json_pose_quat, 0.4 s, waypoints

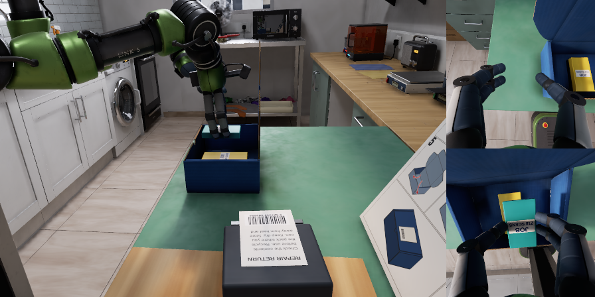R 523 159 116, 15 -1 -99, 0 -100 1, 44, tips 0 -30 144, 12 31 147, -12 31 146. L 487 376 141, 67 0 -75, -6 -100 -6, 50, tips 0 34 145, 12 -33 146, -12 -33 147. Base. Camera 609 -527 351, -11 92 -38, 99 10 -5
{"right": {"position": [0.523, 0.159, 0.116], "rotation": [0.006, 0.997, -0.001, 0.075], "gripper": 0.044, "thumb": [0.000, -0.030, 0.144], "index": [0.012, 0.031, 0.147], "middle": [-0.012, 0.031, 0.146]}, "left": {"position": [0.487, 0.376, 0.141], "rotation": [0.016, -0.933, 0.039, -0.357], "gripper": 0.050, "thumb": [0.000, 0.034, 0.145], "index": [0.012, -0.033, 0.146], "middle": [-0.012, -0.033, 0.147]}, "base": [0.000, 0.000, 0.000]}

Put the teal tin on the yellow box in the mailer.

{"right": {"position": [0.525, 0.183, 0.116], "rotation": [0.003, 0.997, -0.001, 0.076], "gripper": 0.029, "thumb": [0.000, -0.004, 0.135], "index": [0.012, 0.007, 0.140], "middle": [-0.012, 0.008, 0.140]}, "left": {"position": [0.487, 0.375, 0.141], "index": [0.012, -0.033, 0.147]}}
